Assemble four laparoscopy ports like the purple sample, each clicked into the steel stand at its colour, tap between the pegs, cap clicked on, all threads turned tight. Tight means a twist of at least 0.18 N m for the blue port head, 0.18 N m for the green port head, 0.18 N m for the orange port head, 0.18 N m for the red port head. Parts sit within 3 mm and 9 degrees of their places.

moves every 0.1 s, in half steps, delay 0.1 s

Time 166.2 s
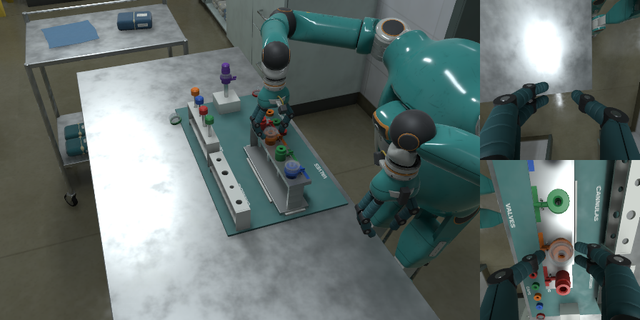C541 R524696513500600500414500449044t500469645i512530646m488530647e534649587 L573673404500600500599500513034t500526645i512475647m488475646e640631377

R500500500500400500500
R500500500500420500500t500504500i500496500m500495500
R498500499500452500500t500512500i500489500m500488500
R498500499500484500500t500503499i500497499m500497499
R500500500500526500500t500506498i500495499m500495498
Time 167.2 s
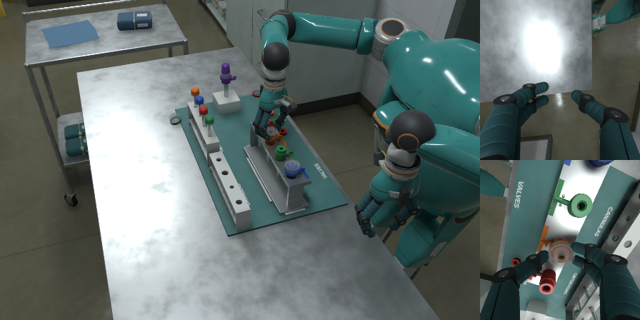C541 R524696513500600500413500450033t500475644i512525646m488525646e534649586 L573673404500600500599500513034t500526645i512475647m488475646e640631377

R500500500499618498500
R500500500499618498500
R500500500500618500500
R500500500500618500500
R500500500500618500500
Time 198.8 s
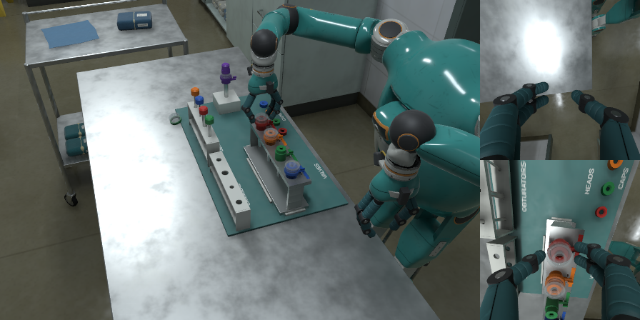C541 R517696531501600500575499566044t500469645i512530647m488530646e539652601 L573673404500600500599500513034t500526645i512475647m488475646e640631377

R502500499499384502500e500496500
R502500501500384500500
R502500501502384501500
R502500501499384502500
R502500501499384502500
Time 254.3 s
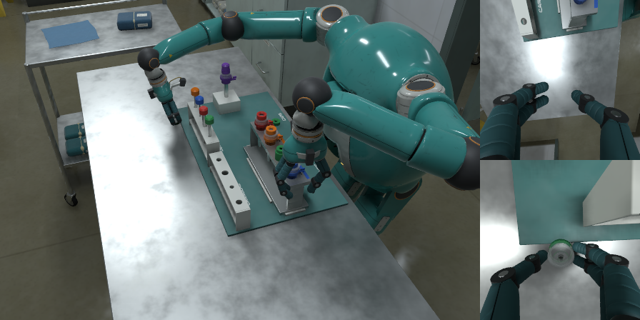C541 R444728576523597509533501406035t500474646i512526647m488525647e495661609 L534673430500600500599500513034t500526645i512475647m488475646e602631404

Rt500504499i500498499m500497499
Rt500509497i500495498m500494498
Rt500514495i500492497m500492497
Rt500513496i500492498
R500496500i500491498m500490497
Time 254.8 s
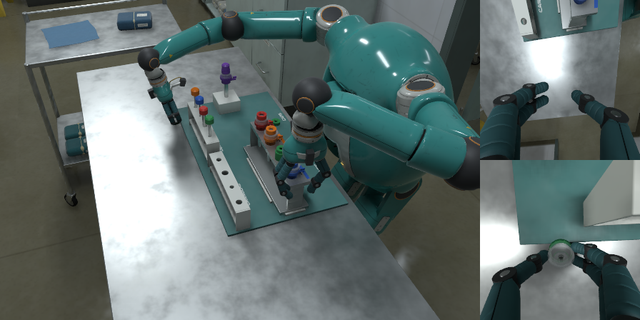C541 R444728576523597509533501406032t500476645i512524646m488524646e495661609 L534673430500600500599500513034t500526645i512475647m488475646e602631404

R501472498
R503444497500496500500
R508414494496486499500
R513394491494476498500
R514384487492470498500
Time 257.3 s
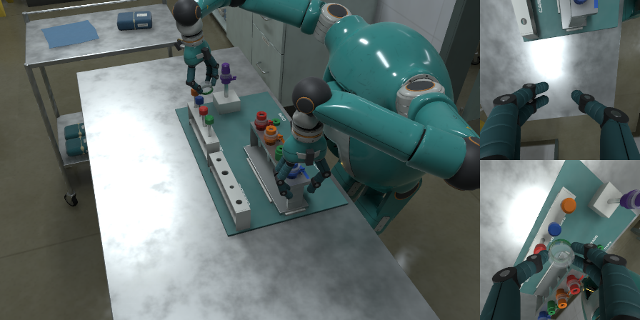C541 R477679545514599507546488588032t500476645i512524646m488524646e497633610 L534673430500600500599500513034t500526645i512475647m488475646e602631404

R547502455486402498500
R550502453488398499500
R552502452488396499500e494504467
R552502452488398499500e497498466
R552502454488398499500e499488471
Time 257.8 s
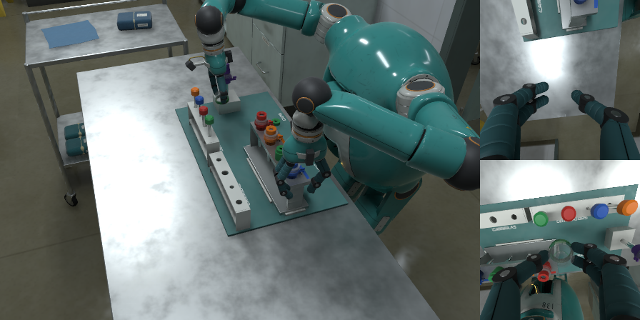C541 R490680533510599506456499590032t500476645i512524646m488524646e495635602 L534673430500600500599500513034t500526645i512475647m488475646e602631404

R549504455488396499500e499494467
R550504453488396499500e495506464
R550500453488396499500e495512457
R550502451490396499500e496514451
R550502451492396500500e499512448
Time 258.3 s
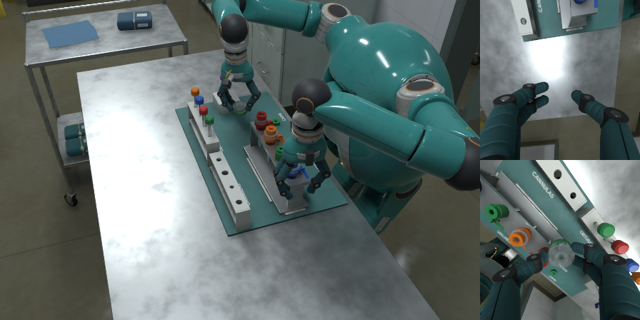C541 R504680520506600503401506515032t500476645i512524646m488524646e494636592 L534673430500600500599500513034t500526645i512475647m488475646e602631404

R552504452494396500500
R552504454494398500500e504506447
R549502455491400502500e508486453
R541502461493412502500e510486461
R535502468496430501500
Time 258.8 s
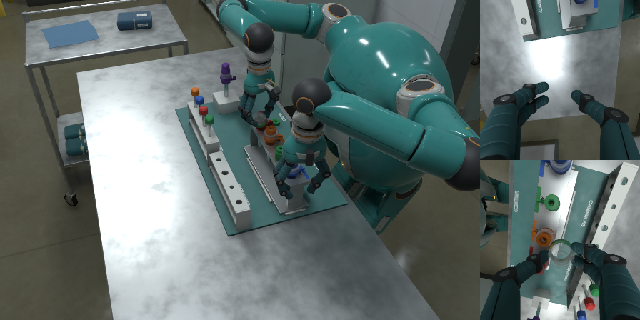C541 R517681508503600501428503430032t500476645i512524646m488524646e496635578 L535673430500600500599500513034t500526645i512475647m488475646e602631404

R525500478496452501500
R517506484498464499500
R520508480498458501500
R528514474498444501500
R535520468497430503500
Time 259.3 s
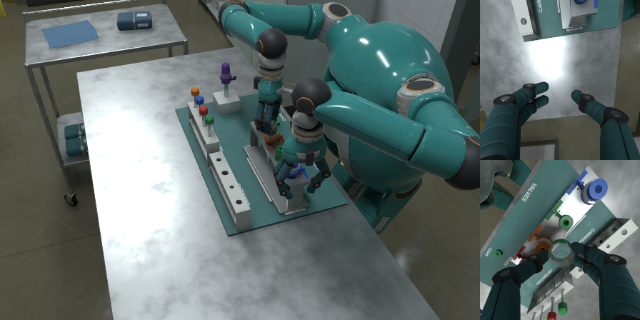C541 R523683502502600500467501406032t500476645i512524646m488524646e497638571 L534673430500600500599500513034t500526645i512475647m488475646e602631404

R538524465497424503500
R530524471499440502500
R517522482499462502500
R506512493
R502504499498496499500
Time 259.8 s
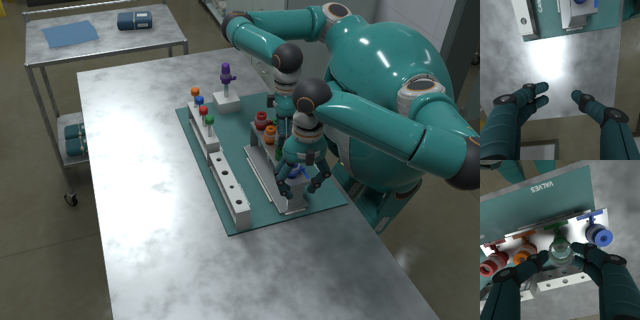C541 R530689495500600500512500401032t500476645i512524646m488524646e499642563 L534673430500600500599500513034t500526645i512475647m488475646e602631404

hold
R500500500500500500500
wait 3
R497510503
R495522505499498498500
R497526503
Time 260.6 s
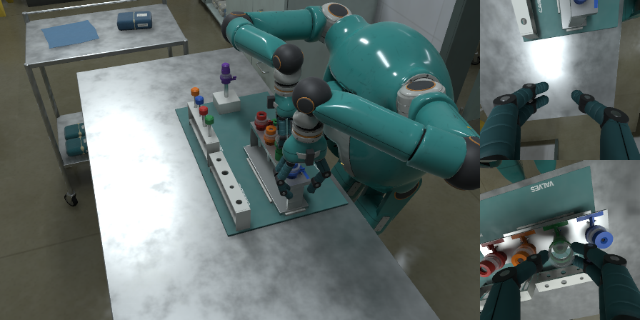C541 R530690496500600499512499401032t500476645i512524646m488524646e499643564 L535673430500600500599500513034t500526645i512475647m488475646e602631404

R499522502
R500520500
R500518500
R500512500
hold
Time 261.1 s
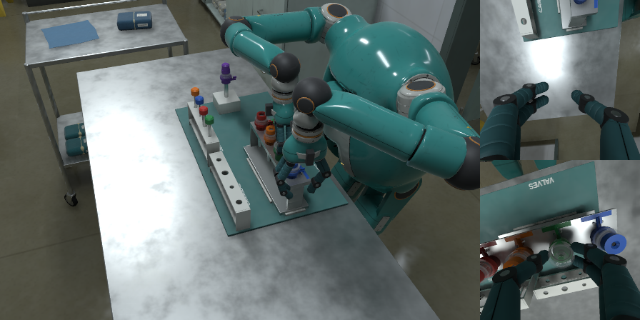C541 R529696496501600498513498401032t500476645i512525646m488524646e498646565 L535673430500600500599500513034t500526645i512475647m488475646e602631404

hold
R499502502500532500500
R499502502501566498500
R501502502501590498500
R502502501500606500500
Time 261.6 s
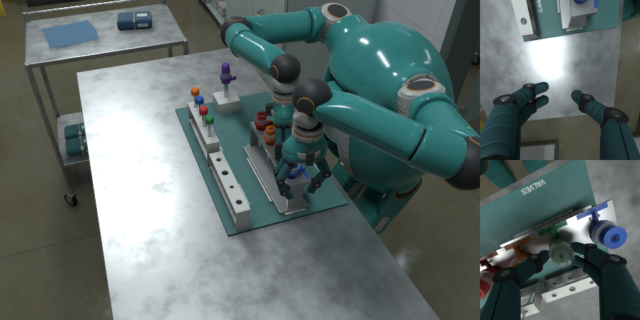C541 R530696496501600498482498402031t500476645i512525646m488525646e498646565 L535673430500600500599500513034t500526645i512475647m488475646e602631404

R502502501500616500500e501482498
R502502501501616498500
R500502500501616498500
R500502500501616498500
R500502500501616498500
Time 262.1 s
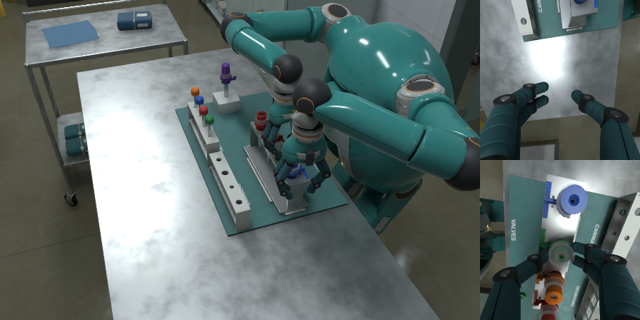C541 R530696495499600498406498466031t500476645i512525646m488524646e499642564 L534673430500600500599500513034t500526645i512475647m488475646e602631404

R500502500501616498500
R501502498502616501500
R500502500502616501500
R498502499501616498500
R498502499501614498500
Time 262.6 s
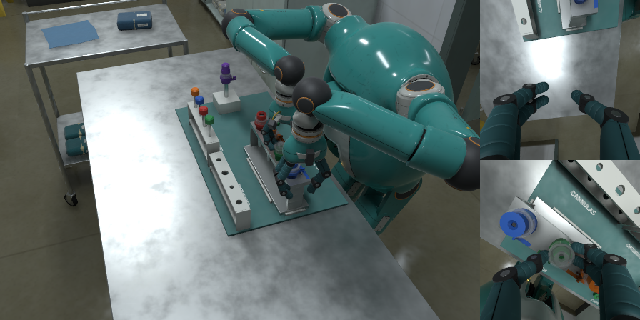C541 R530696495498600500425498566031t500476645i512525646m488524646e500639563 L534673430500600500599500513034t500526645i512475647m488475646e602631404

R498502499500616500500
R498502499500616500500e504480499
R498502501501614498500
R498502501501616498500
R498502501501616498500
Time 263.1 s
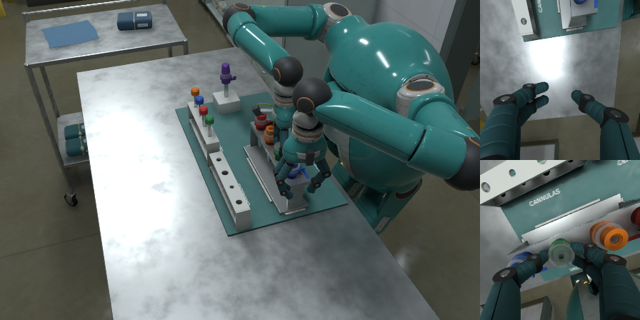C541 R529696495499600501522499598032t500476645i512524646m488524646e500635563 L535673430500600500599500513034t500526645i512475647m488475646e602631404

R498502501500614500500
R499502502500616500500
R499502504501616498500
R499502504501616498500
R499502504502614499500
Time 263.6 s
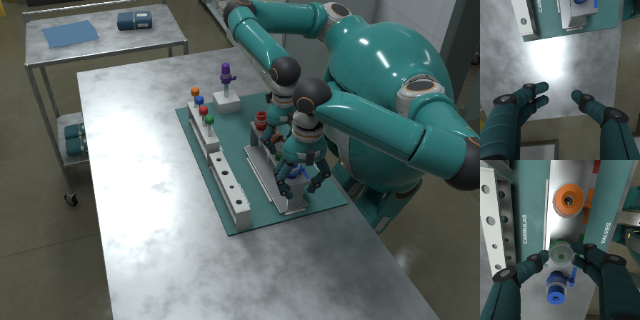C541 R529696495501600501596499528031t500476645i512524646m488524646e501631564 L534673430500600500599500513034t500526645i512475647m488475646e602631404

R499502502502614499500
R501502504501612498500e507474506
R501502504500600500500
R501502502500580500500
R501502502500544500500
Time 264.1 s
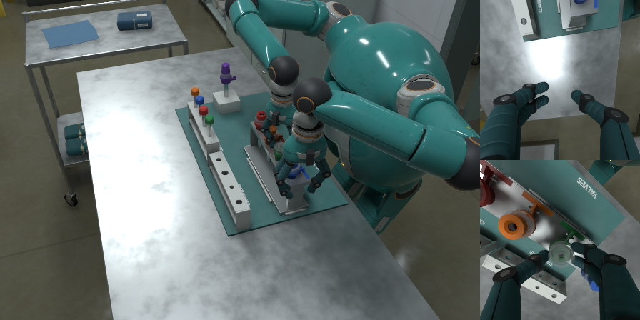C541 R529696496502600500576499436032t500476645i512524646m488524646e503625565 L535673430500600500599500513034t500526645i512475647m488475646e602631404

R499502502500516500500t500511497i500490497m500490498
hold
hold
R500500500500500500500
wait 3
R499502502500496500500t500509498i500491498m500492498
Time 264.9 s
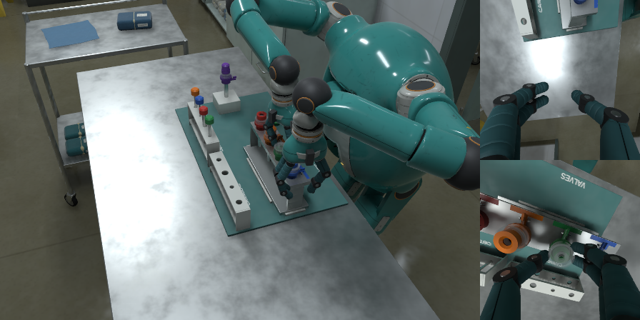C541 R529696496501600500567499426032t500476645i512524646m488524647e503624565 L535673430500600500599500513034t500526645i512475647m488475646e602631404

R499502502500488500500t500504499i500496499m500496499
R500502500500464500500t500499500i500501500m500501500
R500502500500436500500t500498500i500502500m500502500
R500502500500410500500t500497500i500503500m500503500
R501500498499392502500t500496500i500504500m500504500
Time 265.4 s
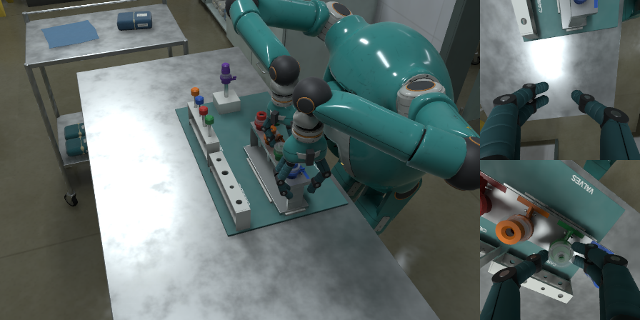C541 R529696496502600500588499453035t500474645i512526647m488527647e502627565 L534673430500600500599500513034t500526645i512475647m488475646e602631404

R501498498499386502500i500503500m500503500
R501498498499384502500t500497500
R501500498498384501500
R501500498498384501500
R501500498498384501500t500499500
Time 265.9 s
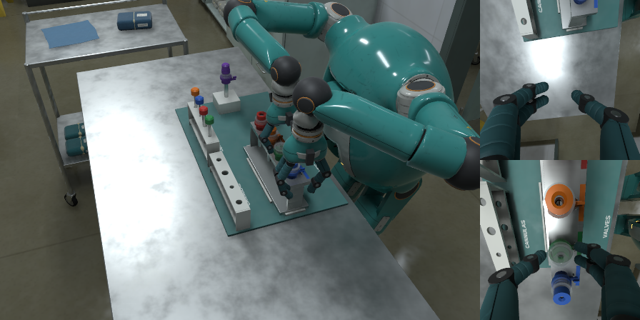C541 R529696495500600500584500554043t500470645i512530647m488530647e501633564 L534673430500600500599500513034t500526645i512475647m488475646e602631404

R502500499500384500500
R502500501499384502500
R502500501499384502500
R502500501500384500500
R500500500500384500500
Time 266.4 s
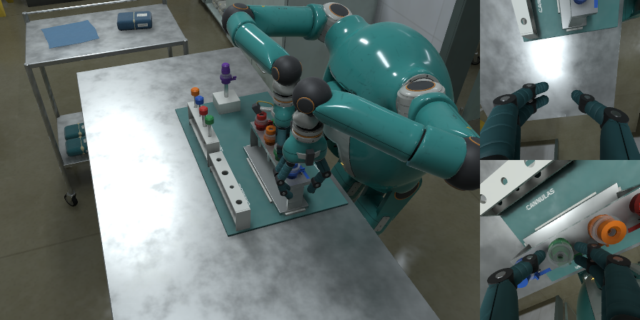C541 R530696495500600500493500600044t500469645i512530647m488530647e500638564 L534673430500600500599500513034t500526645i512475647m488475646e602631404

R500500500499384502500
R502500501499384502500
R502500501500384500500
R501500502500384500500e498506501
R499500502500384500500
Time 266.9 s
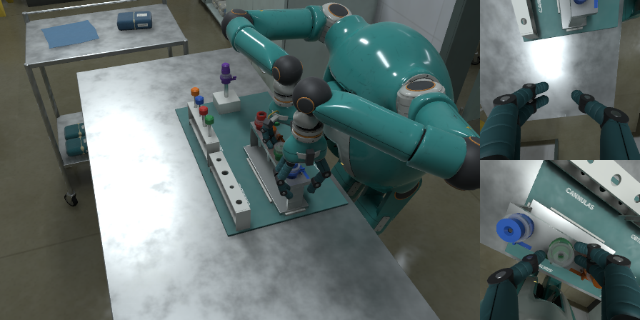C541 R530696495500600500409500542044t500469645i512530647m488530647e499641564 L535673430500600500599500513034t500526645i512475647m488475646e602631404

R499500502499384502500
R500500500499384502500
R500500500500384500500
R498500501500384500500
R498500501500384500500
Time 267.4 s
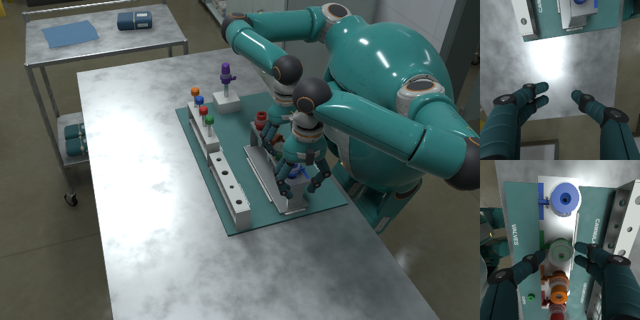C541 R530696496500600500420500440044t500469645i512530647m488530647e499644564 L535673430500600500599500513034t500526645i512475647m488475646e602631404

R500500500499384502500
R500502500499386502500
R498500501500400500500
R498500499500420500500t500504500i500496500m500496500
R500500500500452500500t500511500i500489500m500489500
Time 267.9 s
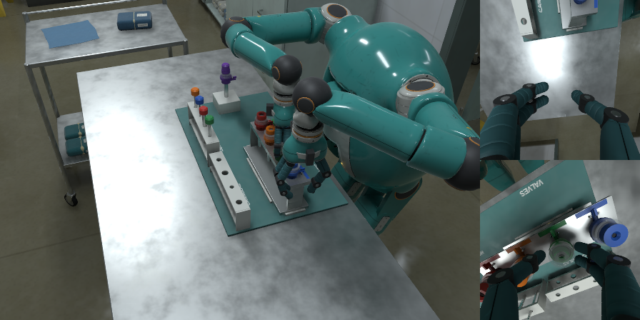C541 R529696496500600500506500400044t500469645i512530647m488530647e499646564 L535673430500600500599500513034t500526645i512475647m488475646e602631404

R500500500500484500500t500503499i500497499m500497499
R500500500500526500500t500506498i500495498m500495498
R502500501500562500500t500510496i500492497m500492497
R502500501500592500500
R500500500501610498500t500510497i500492498m500491498
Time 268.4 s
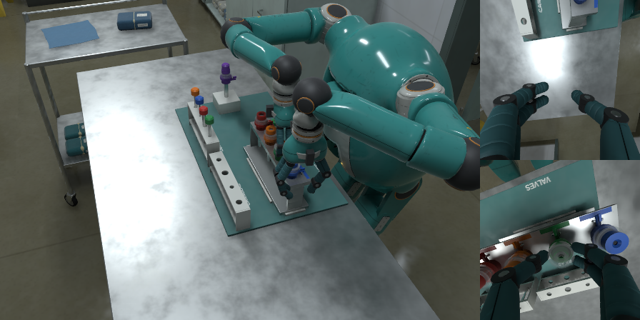C541 R530696496500600500490500400033t500476644i512525646m488525646e499646564 L534673430500600500599500513034t500526645i512475647m488475646e602631404

R500498500501616498500
R500500500501618498500i500492498m500491498e502482501
R500500500500620500500
R500498500500618500500
R500500500501618498500
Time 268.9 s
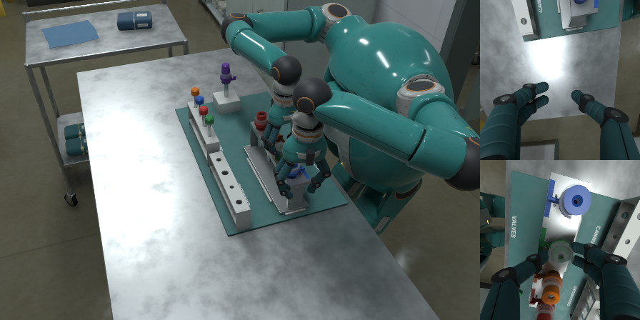C541 R530696495500600500408500462032t500475644i512524646m488525646e499642564 L535673430500600500599500513034t500526645i512475647m488475646e602631404

R500500500501618498500
R500500500501618498500
R500500500500620500500
R500500500500620500500
R500500500501618498500
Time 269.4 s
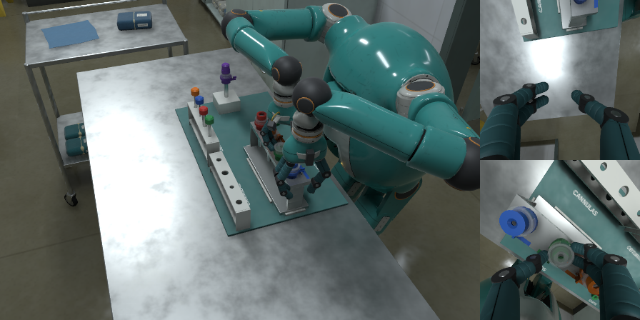C541 R530696495500600500424500564032t500475645i512524646m488524646e499639564 L534673430500600500599500513034t500526645i512475647m488475646e602631404

R500500500501618498500
R500500500501618498500
R499500502500618500500
R499500502500618500500
R499500502501620498500
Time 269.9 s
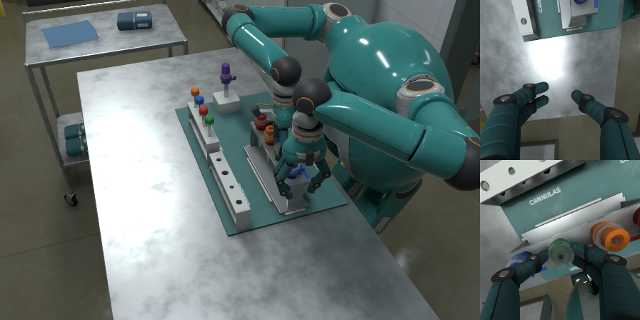C541 R529696495500600500522500598032t500475645i512524646m488524646e500636564 L534673430500600500599500513034t500526645i512475647m488475646e602631404

R499500502501620498500e505476503
R499500502500618500500
R499500502500618500500
R499500502501618498500
R499500502501618498500
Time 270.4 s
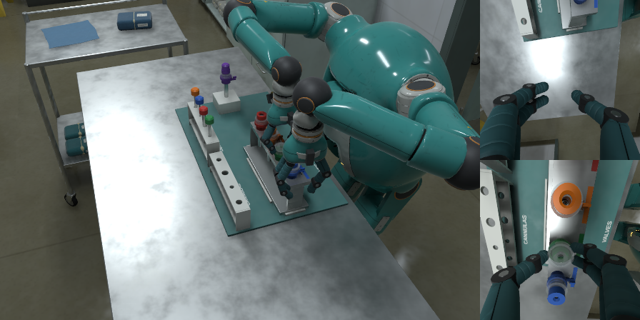C541 R529696495500600500597500525032t500475645i512523646m488524646e501630565 L535673430500600500599500513034t500526645i512475647m488475646e602631404

R499500502500620500500
R501500502500616500500
R501500502501602498500
R501500502501580498500
R499500502500548500500
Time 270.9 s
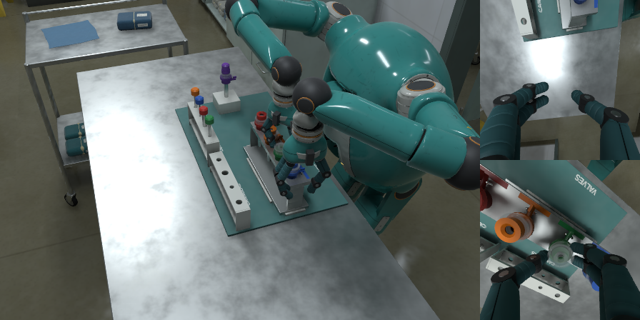C541 R529697496500600500573500431032t500475645i512524646m488524646e503626565 L534673430500600500599500513034t500526645i512475647m488475646e602631404

hold
hold
hold
R499500502500496500500t500508498i500495499m500494499
R500500500500488500500t500503500i500498500m500498500
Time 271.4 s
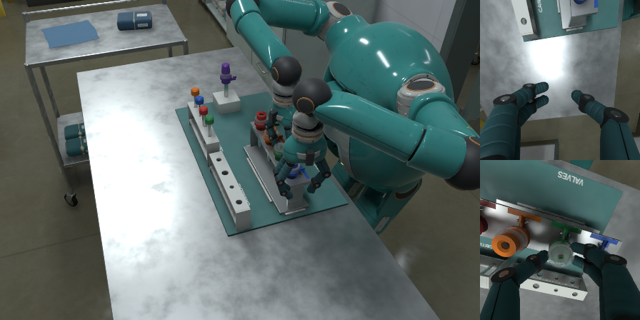C541 R529696496500600500563500422032t500475645i512524646m488525646e503625565 L534673430500600500599500513034t500526645i512475647m488475646e602631404

R500500500500464500500t500499500i500501500m500501500
R500500500500436500500t500498500i500502500m500502500
R500500500500410500500t500497500i500503500m500503500
R500500500500392500500t500497500
R499500498499384502500
